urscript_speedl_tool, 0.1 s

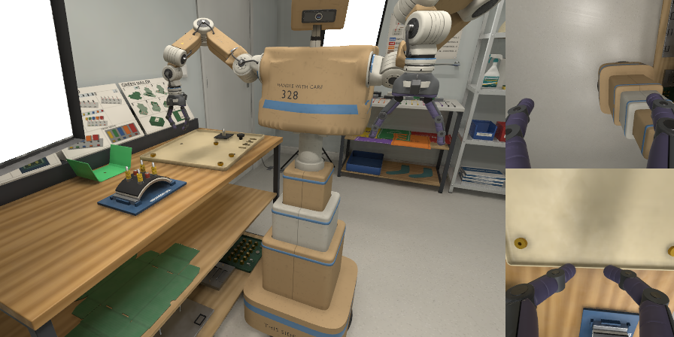R -343 322 1300, 0 100 0, 94 0 -35, 32, tips 0 -24 146, 0 24 147. L 367 200 678, 0 100 0, -90 0 44, 126, tips 0 75 146, 0 -74 147. Base. Camera 485, -1 38 93, 100 2 0

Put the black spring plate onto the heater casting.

speedl(in_tool([0.000, 0.000, 0.000, 0.00, 0.00, 0.00]), a=5) # right
rq_move(190) # right
set_thumb([0.000, 0.000, 0.000]) # right
set_index([0.000, 0.000, 0.000]) # right
speedl(in_tool([0.000, 0.000, 0.000, 0.00, 0.00, 0.00]), a=5) # left
rq_move(0) # left
set_thumb([0.000, 0.000, 0.000]) # left
set_index([0.000, 0.000, 0.000]) # left
set_base([-0.248, -0.005, 0.00])
